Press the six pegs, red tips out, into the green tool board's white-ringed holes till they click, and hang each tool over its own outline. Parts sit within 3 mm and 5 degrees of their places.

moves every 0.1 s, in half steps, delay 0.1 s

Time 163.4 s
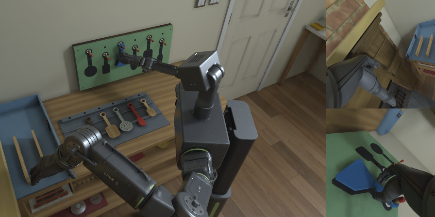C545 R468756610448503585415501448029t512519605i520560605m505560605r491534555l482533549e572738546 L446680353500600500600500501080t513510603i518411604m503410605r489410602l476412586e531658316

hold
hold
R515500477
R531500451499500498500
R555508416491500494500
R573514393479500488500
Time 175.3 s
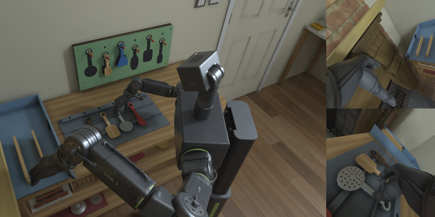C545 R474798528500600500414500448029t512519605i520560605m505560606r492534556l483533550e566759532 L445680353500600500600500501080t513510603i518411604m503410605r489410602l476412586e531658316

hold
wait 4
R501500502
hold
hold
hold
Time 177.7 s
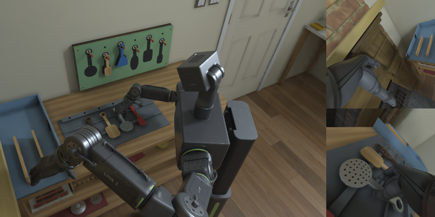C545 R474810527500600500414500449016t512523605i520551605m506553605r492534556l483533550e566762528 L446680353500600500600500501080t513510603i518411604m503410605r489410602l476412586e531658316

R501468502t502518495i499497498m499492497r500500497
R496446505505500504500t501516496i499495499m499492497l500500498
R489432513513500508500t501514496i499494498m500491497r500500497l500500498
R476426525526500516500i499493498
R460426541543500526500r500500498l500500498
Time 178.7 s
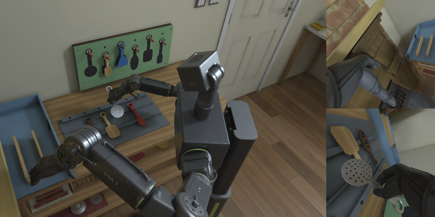C545 R460787543474586544414500449013t513526605i520553605m505552606r492533549l482534545e564758533 L446680353500600500600500501080t513510603i518411604m503410605r489410602l476412586e531658316

R431430575574500545500t500514496r500501499l500501499
R428432574574500545500
R429434576574500545500
R429436576575500542500
R431438575572500542500r500501499l500500499
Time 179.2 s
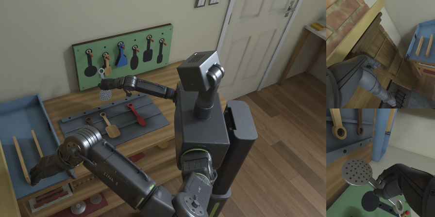C545 R445772560454542578414500449013t513526605i520552605m505551606r492534548l482535544e558761530 L446680353500600500600500501080t513510603i518411604m503410605r489410602l476412586e531658316

R439448566563500536500
R451464555547498528500
R468480541529498516500
R482490526
R492494513505500504500
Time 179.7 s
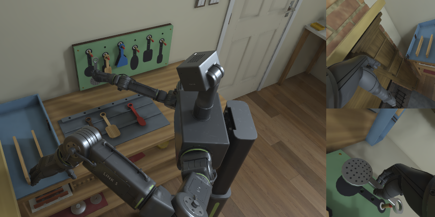C545 R433762572448502586414500448013t513526605i520552605m505551606r492535547l482535543e547764526 L445680353500600500600500501080t513510603i518411604m503410605r489410602l476412586e531658316

R497496507
hold
Rt499514496r500501499
hold
R502498499
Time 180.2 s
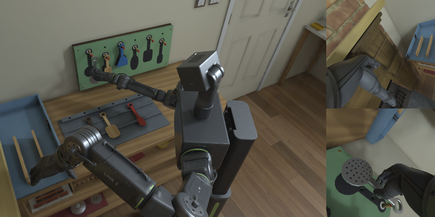C545 R432762574449500586414500449013t512526605i520552605m505551606r492536547l482535543e546764526 L446680353500600500600500501080t513510603i518411604m503410605r489410602l476412586e531658316

hold
hold
R496492508504500495500
R486486518506500491500
R477486534506498491500
R472492543
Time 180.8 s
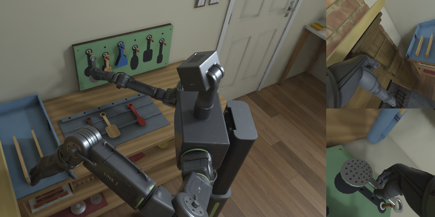C545 R431760575449500586414504449013t512526605i520552605m505551606r492536547l482535543e545763528 L446680353500600500600500501080t513510603i518411604m503410605r489410602l476412586e531658316

R474496546i500496499m500490496
R479498542
R487500529
R495504514
R500506503
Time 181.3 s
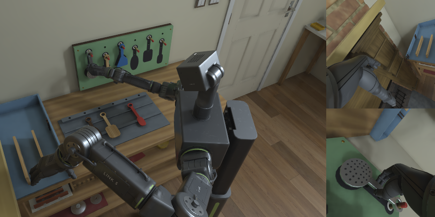C545 R426760584448500585415506448013t512526605i520552605m506551606r492536547l482535543e539756533 L445680353500600500600500501080t513510603i518411604m503410605r489410602l476412586e531658316

R502504499
R502502499
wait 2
R503498500
R506496501t500511497i499497499m499492496
Rt500504499i500499500m500497499
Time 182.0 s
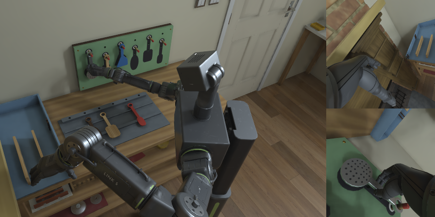C545 R426761584448500585415506448013t512526605i520552605m506551606r492536547l482535543e538756533 L446680353500600500600500501080t513510603i518411604m503410605r489410602l476412586e531658316

Rt500499500i500501500m500501500
Rt500499500i500502500m500501500
R502498499t500498500i500502500m500502500
Rt500498500i500503500m500502500
Rt500495499i500506500m500507499r500499501l500500501
Rt500494499i500506500m500507499r500497503
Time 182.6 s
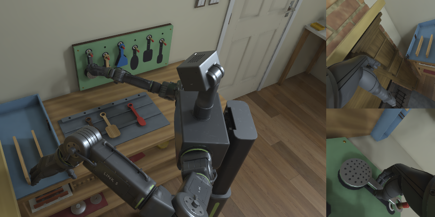C545 R426761584448500585415506448019t512523605i520555605m506554606r492536547l482535543e538756534 L446680353500600500600500501080t513510603i518411604m503410605r489410602l476412586e531658316

Rt500496499i500504500m499505499r500500504l501498504
Rr500499503l500499503
Rr500500506l501499505
hold
Rl501499503
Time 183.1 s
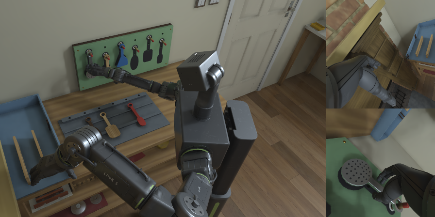C545 R426761584448500585415506448030t512518604i520560605m505560605r492534551l482533547e538756534 L446680353500600500600500501080t513510603i518411604m503410605r489410602l476412586e531658316

Rl500500501
Rt500501500l500500501
hold
hold
hold
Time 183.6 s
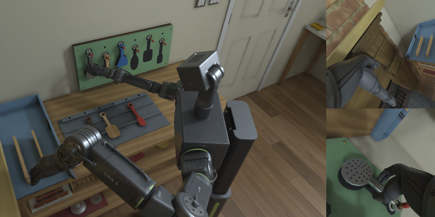C545 R426761584448500585415506448029t512518604i520560605m505560605r492534555l482533550e538756534 L446680353500600500600500501080t513510603i518411604m503410605r489410602l476412586e531658316

hold
hold
hold
hold
hold
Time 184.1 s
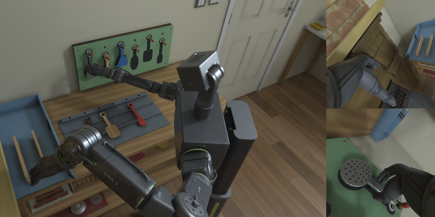C545 R426761584448500585415506448029t512519604i520560605m505560605r492534555l482533550e538756534 L446680353500600500600500501080t513510603i518411604m503410605r489410602l476412586e531658316

hold
hold
hold
R504498495
R515498477
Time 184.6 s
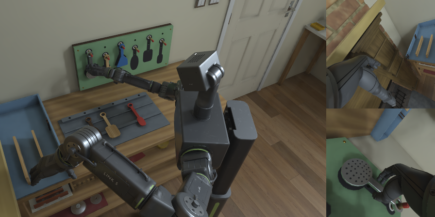C545 R426761584448500585415506448029t512519604i520560605m505560605r492534555l482533550e538756534 L446680353500600500600500501080t513510603i518411604m503410605r489410602l476412586e531658316

R530500449497500500500
R546506413488500494500
R552514384476502488500e558546461
R546526368459502478500e544536466
R532538363446502470500
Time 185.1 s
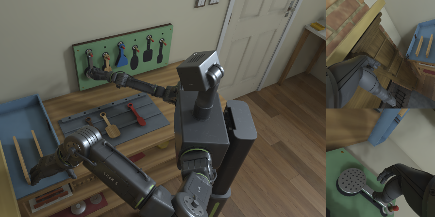C545 R432763572448507585415505448029t512519604i520560605m505560605r492534555l482533550e546761530 L446680353500600500600500501080t513510603i518411604m503410605r489410602l476412586e531658316

R516546372436500462500
R505552383429500460500
R498554395428500458500
R495556400425500458500
R493554401425500458500
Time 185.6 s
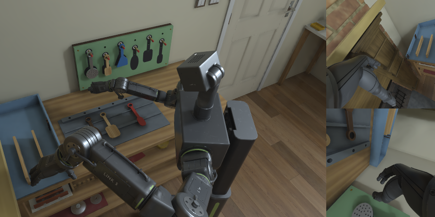C545 R435774547457553573415503447029t512519604i520560605m505560605r492534555l482533550e545764526 L445680353500600500600500501080t513510603i518411604m503410605r489410602l476412586e531658316

R493554401425502458500e434504474
R493554401427502457500e433506465
R491556403428502458500e436498472
R492554407431500459500e441486491
R494554416436502462500e451478503
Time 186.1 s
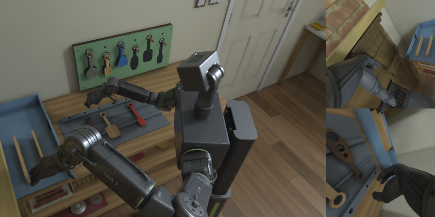C545 R434787525480592534415501447029t512519604i520560605m505560605r492534555l482533550e533764521 L446680353500600500600500501080t513510603i518411604m503410605r489410602l476412586e531658316

R497548438449502470500e463478510
R498544460466502480500e475482510
R499532478480500490500e487488507
R501520492
R502508496
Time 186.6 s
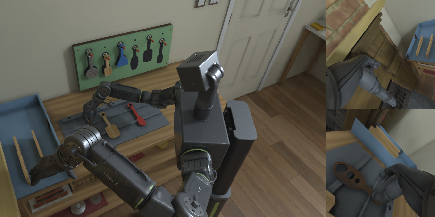C545 R434797512500600502415501448029t512519604i520560605m505560605r492534555l482533550e526761523 L446680353500600500600500501080t513510603i518411604m503410605r489410602l476412586e531658316

R502502499
hold
hold
hold
R503514500500502500500
R502528499
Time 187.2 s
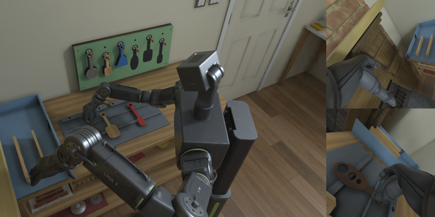C545 R434798511500600500415500448029t512519604i520560605m505560605r492534555l482533550e526761523 L446680353500600500600500501080t513510603i518411604m503410605r489410602l476412586e531658316

R503544498
R503548498
R503548498500502500500
R503540498t500502500i500497500m500498500
R502528499t500504500i500495500m500495500
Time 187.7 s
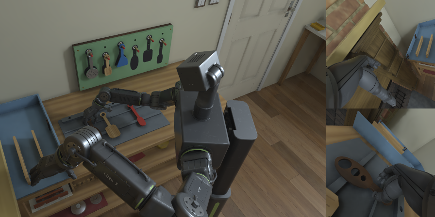C545 R434807511500600500414500449029t512519604i520560605m505560605r492534555l482533550e526762521 L446680353500600500600500501080t513510603i518411604m503410605r489410602l476412586e531658316

R503516500i500495500
Rt500504500i500495500m500495500
Rt500503500i500495500m500495500
Rt500503500i500495500m500495500
Rt500503500i500494500m500495500
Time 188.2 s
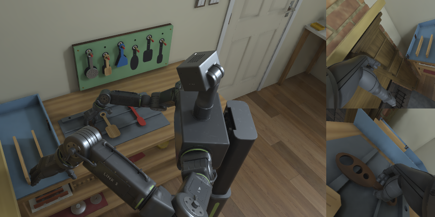C545 R434810511500600500414500449017t512524604i520553606m505553605r492534555l482533550e526763520 L446680353500600500600500501080t513510603i518411604m503410605r489410602l476412586e531658316

Rt500501500i499499500m500499500
Rt501506499i499498499m500499499l500500499
R503486500t501511497i499496498m500497498r500500498l500500498
R503466500501500502500t501513497i499495498m500495498
R507446510505504504500t501511497i499494498r500500497l501500498
